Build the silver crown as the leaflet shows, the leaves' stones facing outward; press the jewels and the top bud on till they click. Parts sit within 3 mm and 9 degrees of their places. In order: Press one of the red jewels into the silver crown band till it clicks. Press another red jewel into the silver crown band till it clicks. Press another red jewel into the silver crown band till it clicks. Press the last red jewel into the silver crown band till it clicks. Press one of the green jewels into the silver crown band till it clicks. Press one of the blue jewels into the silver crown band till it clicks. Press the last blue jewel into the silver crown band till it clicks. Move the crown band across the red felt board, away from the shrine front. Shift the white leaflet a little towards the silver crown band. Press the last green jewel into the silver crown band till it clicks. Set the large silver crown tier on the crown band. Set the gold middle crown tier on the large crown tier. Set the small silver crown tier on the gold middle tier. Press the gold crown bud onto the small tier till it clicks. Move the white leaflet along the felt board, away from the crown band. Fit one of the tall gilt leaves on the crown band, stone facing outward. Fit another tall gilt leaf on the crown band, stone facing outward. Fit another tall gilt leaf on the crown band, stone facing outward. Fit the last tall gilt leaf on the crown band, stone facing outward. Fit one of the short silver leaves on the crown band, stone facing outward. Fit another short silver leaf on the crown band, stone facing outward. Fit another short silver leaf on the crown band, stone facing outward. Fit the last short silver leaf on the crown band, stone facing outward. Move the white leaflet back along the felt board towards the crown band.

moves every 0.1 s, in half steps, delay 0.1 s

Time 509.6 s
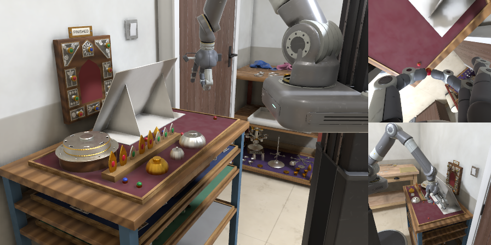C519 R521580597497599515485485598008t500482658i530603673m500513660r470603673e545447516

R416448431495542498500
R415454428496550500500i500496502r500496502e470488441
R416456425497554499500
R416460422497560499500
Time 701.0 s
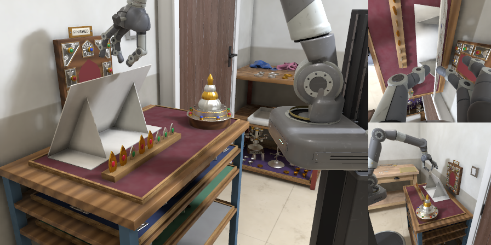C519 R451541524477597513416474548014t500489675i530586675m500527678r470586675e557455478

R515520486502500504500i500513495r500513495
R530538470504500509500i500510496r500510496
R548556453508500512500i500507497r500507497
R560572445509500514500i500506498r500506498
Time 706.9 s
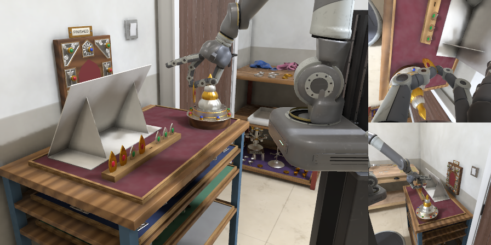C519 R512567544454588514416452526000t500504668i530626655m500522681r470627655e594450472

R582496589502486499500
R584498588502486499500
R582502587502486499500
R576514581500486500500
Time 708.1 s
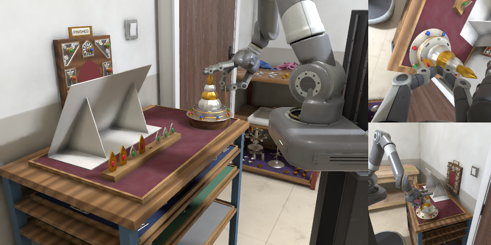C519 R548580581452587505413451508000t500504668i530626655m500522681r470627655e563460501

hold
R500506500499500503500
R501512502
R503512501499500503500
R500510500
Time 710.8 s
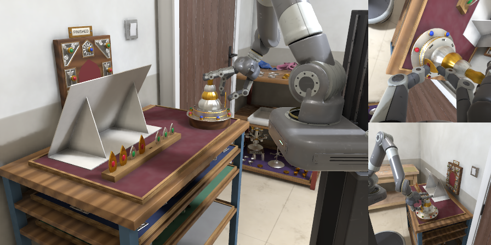C519 R548587581450587504414450508014t500489675i530626655m500526679r470627655e561463506

R489422485
R473416471500504500500
R450446446500508500500
R430484423499510498500
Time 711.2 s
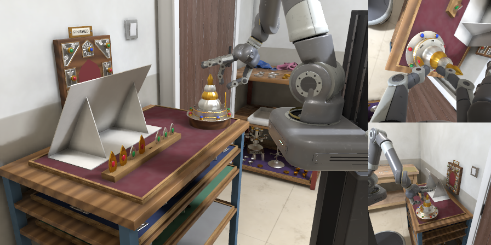C519 R545571578450586506414450509014t500489675i530626655m500526679r470627655e569456493

R421506414499512498500
R421514414500512500500
R423518413500512500500
R420518412499512498500
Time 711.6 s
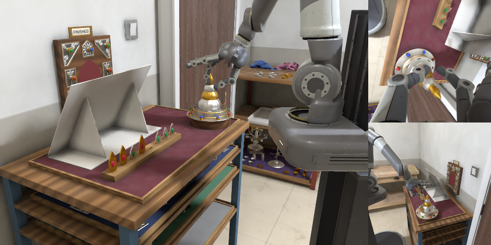C519 R528571560452587510415451517014t500489675i530626655m500526679r470627655e582451478

R421518414499512498500
R421518414500512500500
R421516414498512501500
R424516414498510501500
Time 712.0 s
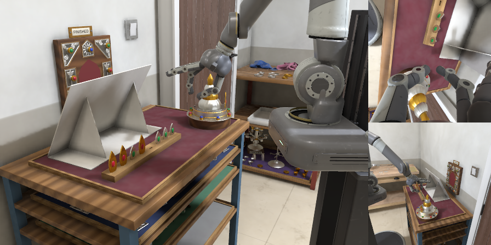C519 R510575541454588514416452525014t500489675i530626655m500526679r470627655e589450473

R433516424500510500500
R441512433500510500500
R445510440498508501500
R450508446498508501500
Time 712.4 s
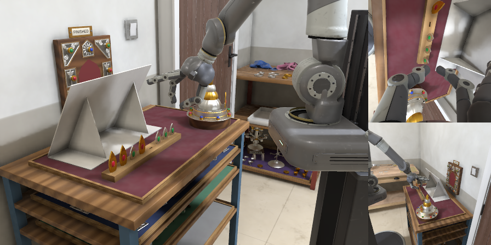C519 R495579524456588518418452532014t500489675i530626655m500526679r470627655e585450471

R456508450498508501500
R459508451498506501500
R457510452500506500500
R454510451500508500500
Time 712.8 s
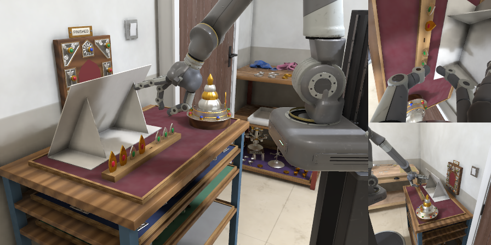C519 R486581514457588519420453536014t500489675i530626655m500526679r470627655e579451471

R454510449498508501500
R454514446498508501500
R451524444500508500500
R450532446500508500500
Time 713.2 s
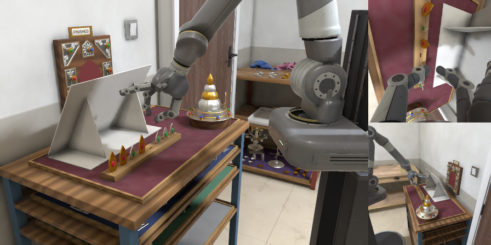C519 R474584501458588522422453541014t500489675i530626655m500526679r470627655e570452468

R468538465
R487538486500502500500
R499522498
R500506500
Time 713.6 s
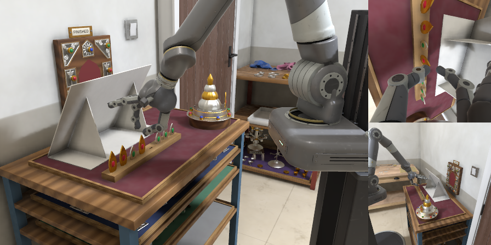C519 R467592493460588524423453544014t500489675i530626655m500526679r470627655e557455463

hold
hold
R501510502
R501520502
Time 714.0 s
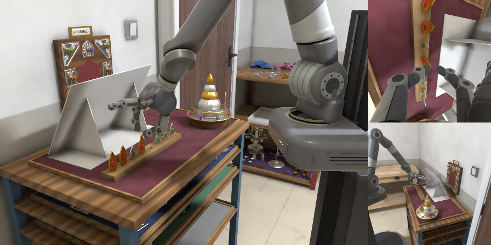C519 R467593493460588524423453544014t500489675i530626655m500526679r470627655e556456462

R500522500
R500522500
R500518500
R501514502
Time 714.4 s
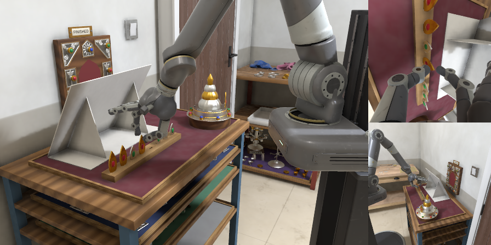C519 R467597493460588524423453544014t500489675i530626655m500526679r470627655e552458460

R501510502
R500508500
hold
hold
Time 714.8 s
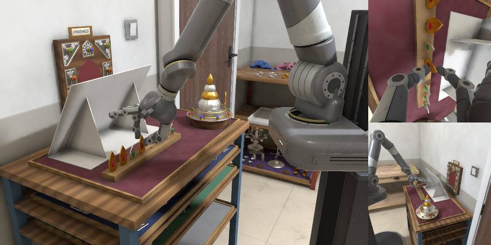C519 R467600493460588524423453544014t500489675i530626655m500526679r470627655e550459458

hold
Rt500512492m500490499
Rt500514491
hold
Rt500510494m500494500
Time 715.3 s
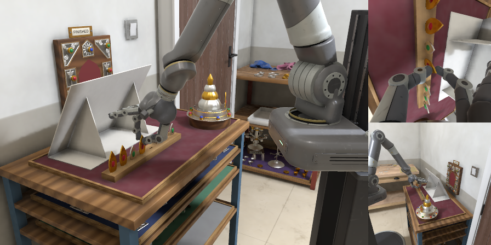C519 R467600493460588524423453544000t500497670i530626655m500520678r470627655e549459458

Rt500511494m500490498
Rt500511495m500488497
Rm500485495
Rt500506499
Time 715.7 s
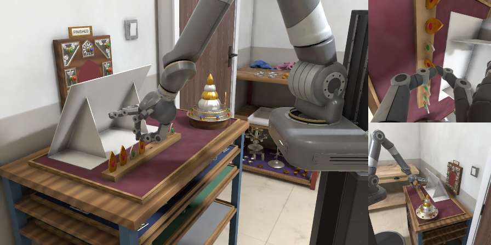C519 R467600493460588524423453544000t500504666i530626655m500522680r470627655e549459458

Rt500503501
hold
hold
hold
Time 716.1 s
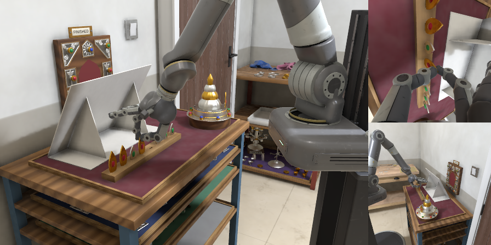C519 R467600493459588524423453544000t500506668i530626655m500523681r470627655e550459458

R500480500
R501456502
R508428507498504501500
R518412518498510501500
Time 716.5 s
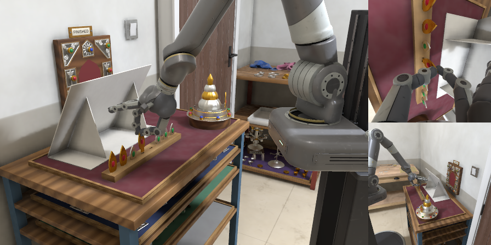C519 R467595493459588524424453544000t500506668i530626655m500523681r470627655e554457461

R539426544500520500500
R558450570500532500500
R569472584500540500500
R573486589502542499500
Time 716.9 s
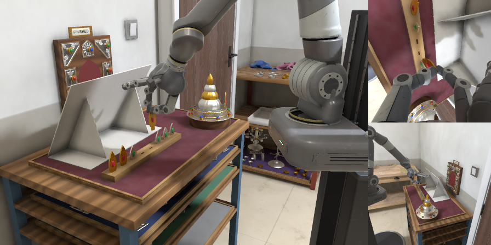C519 R477579505464588530434453558000t500506668i530626655m500523681r470627655e572452467

R574492591502542499500
R574492591502544499500
R574490591502544499500
R574490591502542499500
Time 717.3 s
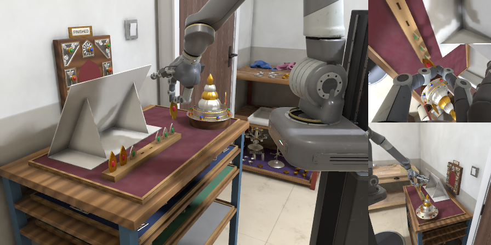C519 R492577523474588539453453574000t500506668i530626655m500523681r470627655e580451470

R576492590502544499500
R574492591502544499500
R573492592502542499500
R572494590502542499500
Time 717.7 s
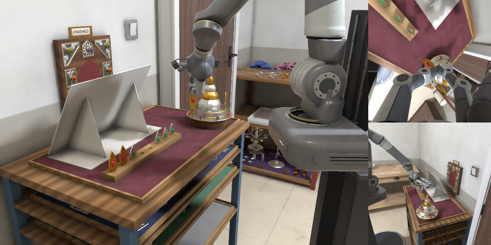C519 R511575545490588546483453586000t500506668i530626655m500523681r470627655e582450472

R566502582504538498500
R557512568503532496500
R534526544501520497500
R514536520502510499500
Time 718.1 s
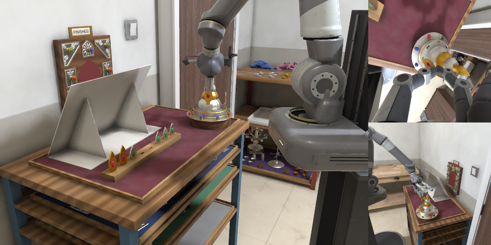C519 R524575560502588548504452588000t500506668i530626655m500523681r470627655e576451474

R505524506
hold
hold
hold
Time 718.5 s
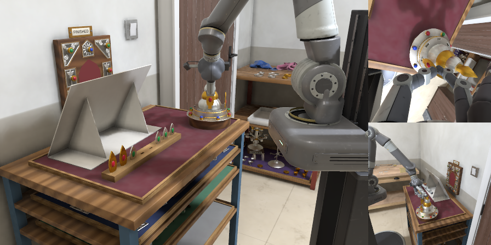C519 R526580563504587548508451587000t500506668i530626655m500523681r470627655e570452475

R497508499503500501500
R497514499506500499500
R499514498
R496510497504498498500
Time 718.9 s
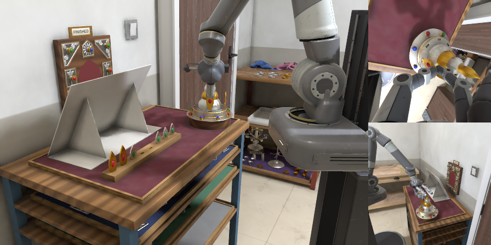C519 R526582563505586551508449586000t500506668i530626655m500523681r470627655e568453475

R499510498
R500512500
R501512502
R500512500
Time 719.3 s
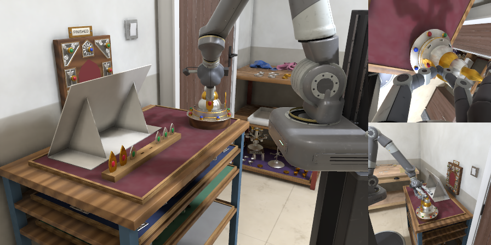C519 R525585563505585552507448585000t500506668i530626655m500523681r470627655e565453475

R500512500
R500510500
hold
hold
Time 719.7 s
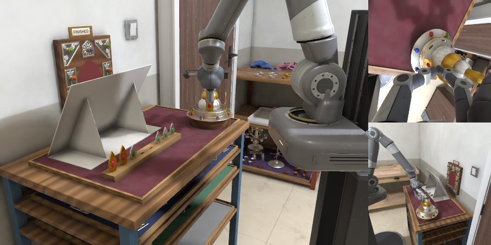C519 R525587563505585552507448585000t500506668i530626655m500523681r470627655e562454475

Rt500491505m500499500
R500502500t500485508m500499500
Rt500479510m500499500
Rt500481508m500499499
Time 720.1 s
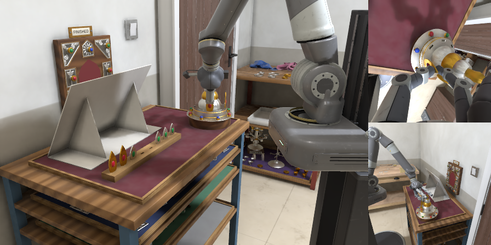C519 R525587563505585552507448585003t500497673i530626655m500523681r470627655e562454475

Rt500494502m500501499
Rt500502498m500502498
Rm500503498
hold
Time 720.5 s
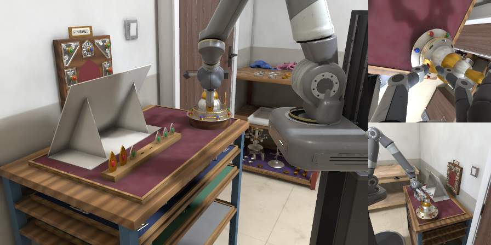C519 R525587563505586552507448585013t500487677i530626655m500523680r470627655e562454475

Rm500502499
hold
Rm500501500
hold
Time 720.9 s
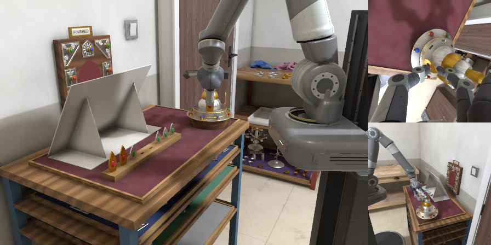C519 R525587563505586552507448585013t500489675i530626655m500526678r470627655e562454475

R500494500
R500472500
R497450495500498500500
R478446468498488501500
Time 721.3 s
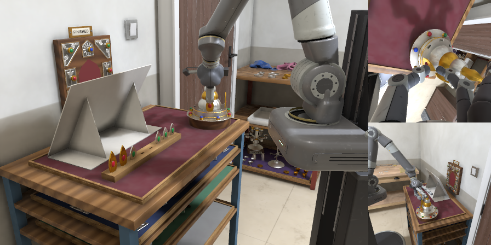C519 R525583563505585552507448585013t500490675i530626655m500526678r470627655e565453475

R453458438498478501500
R436480417500472500500
R430502409499468498500
R427512408497466499500
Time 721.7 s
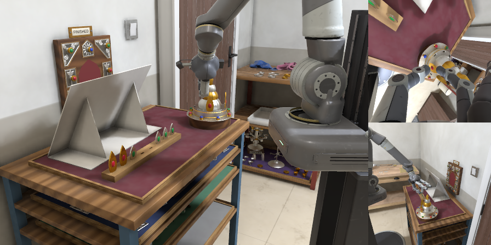C519 R514576548495586551492448585013t500490675i530626655m500526678r470627655e579451472

R427512406496466500500
R428512406496468500500
R429512407498466501500
R427512408498466501500
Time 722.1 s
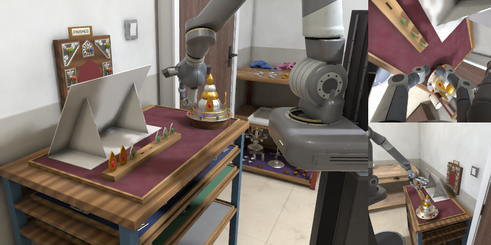C519 R500578530485587548472450582013t500490675i530626655m500526678r470627655e578451470

R429512407496466500500
R429512407496466500500
R427512408497466499500
R427512408497466499500
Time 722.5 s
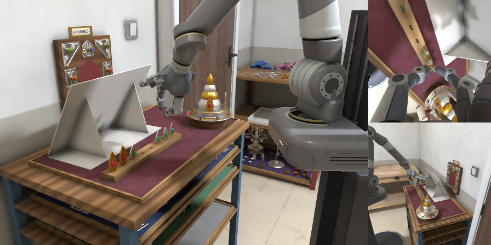C519 R481581506472587540449451571013t500490675i530626655m500526678r470627655e572452467

R427512406498466501500
R427512408498466501500
R428514410497466499500
R435520420496470500500
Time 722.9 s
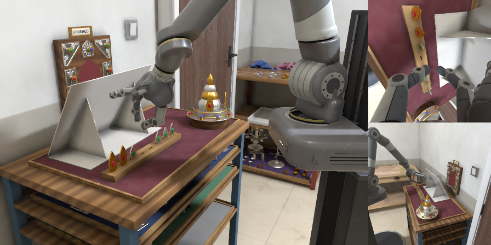C519 R465584485464588531432452555013t500490675i530626655m500526678r470627655e562454462

R447528435496476502500
R468536460498484501500
R485538483
R496524497498498501500
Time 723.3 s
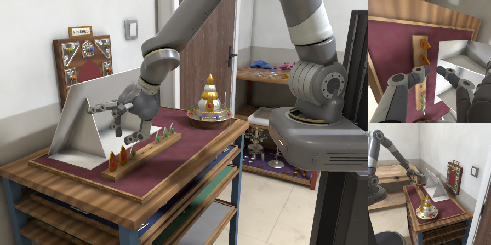C519 R455591472460588524424453544013t500490675i530626655m500526678r470627655e552458458

hold
hold
hold
hold
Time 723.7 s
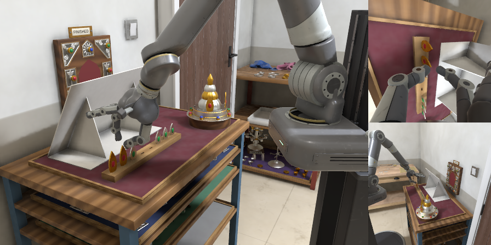C519 R455593472459588523424453544013t500490675i530626655m500526678r470627655e550459457

hold
hold
R498500501
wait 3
R502510499
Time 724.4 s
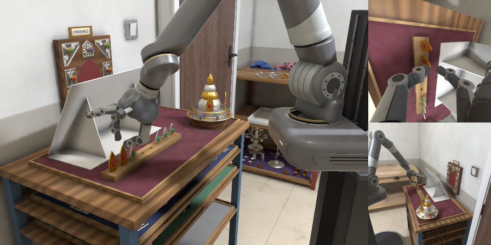C519 R455593472459588523424453544013t500490675i530626655m500526678r470627655e550459457

R502522499
R500524500
R500520500
R500518500
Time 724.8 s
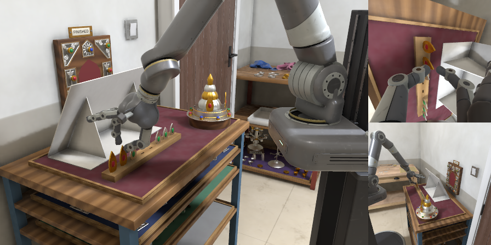C519 R455596472460588523424453544013t500490675i530626655m500526678r470627655e547460455

R500514500
R500510500
R500506500
R500504500
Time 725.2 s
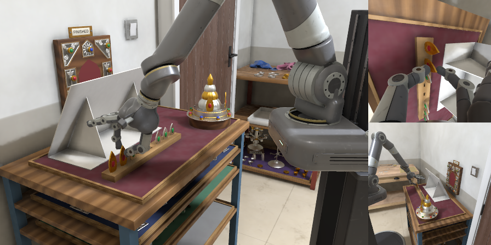C519 R455600472460588523424453544013t500490675i530626655m500526678r470627655e545462453

hold
hold
hold
Rt500514491m500490500
hold
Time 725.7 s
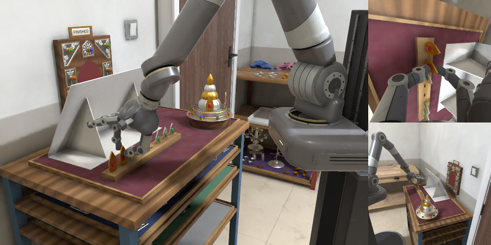C519 R455600472459588523424453544013t500490675i530626655m500526678r470627655e545462453

hold
Rt500508495m500494499
Rt500509495m500490497
Rt500509496m500486495
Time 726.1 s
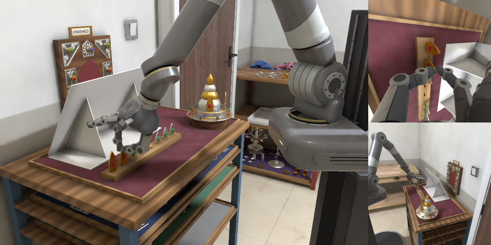C519 R455600472459588523424453544000t500500668i530626655m500521680r470627655e545462453

Rt500509496m500484494
Rt500508498
Rt500507498
hold
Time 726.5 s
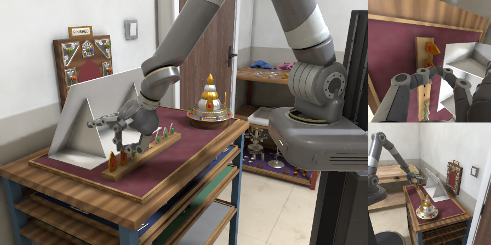C519 R455600472459588523424453544000t500503668i530626655m500521680r470627655e545462453

hold
R500478500
R501454502
R508428507500506500500
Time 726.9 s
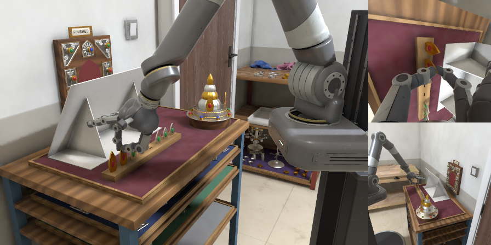C519 R455598472460588523424453544000t500504669i530626655m500522680r470627655e546461454

R517414516500516500500
R539428539500536500500
R561454564502556499500
R573476578502566499500
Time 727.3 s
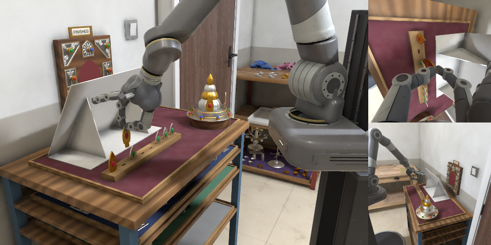C519 R459582477463588529431453555000t500504669i530626655m500522680r470627655e559455460

R577488583502572499500
R578494585502574499500
R578494585502572499500
R577494587501572497500
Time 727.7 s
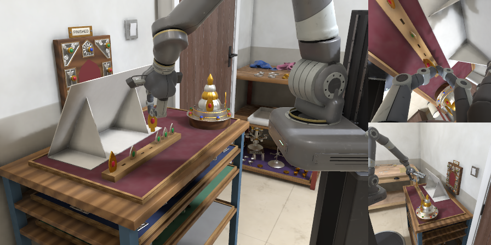C519 R474578493479588542463453580000t500504669i530626655m500522680r470627655e564453461

R575494588501574497500
R564494593502574499500
R554496600504572498500
R543496608503572496500
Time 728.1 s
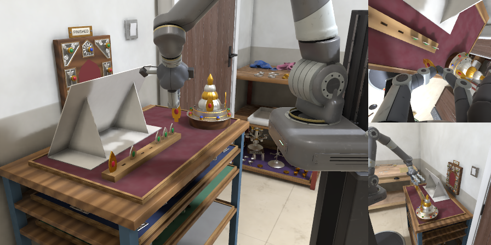C519 R493576515508588546517453587000t500504669i530626655m500522680r470627655e563454464

R530494614501570497500
R521494618502570499500
R515494619502568499500
R513494620502566499500
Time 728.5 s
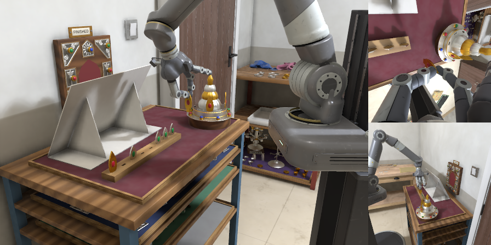C519 R501575539532588535560452564000t500504669i530626655m500522680r470627655e547460469

R515494619502566499500
R517494620500566500500
R517496618500564500500
R513504607502558499500
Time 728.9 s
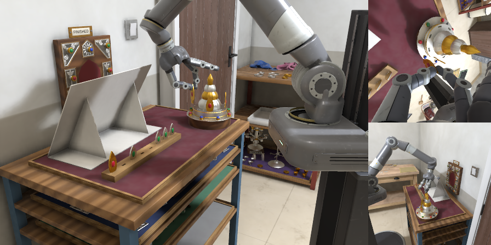C519 R505574566546588514584452526000t500504669i530626655m500522680r470627655e528474484

R512516590502550499500
R508528554501530502500
R505534524501512502500
R500520504
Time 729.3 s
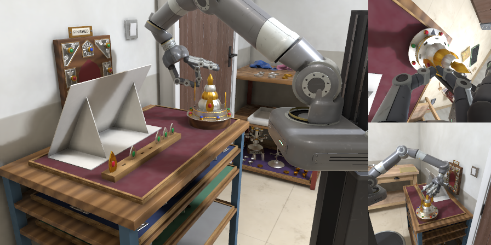C519 R507576584549587497587451495000t500504669i530626655m500522680r470627655e520490504

R497506499
hold
hold
hold
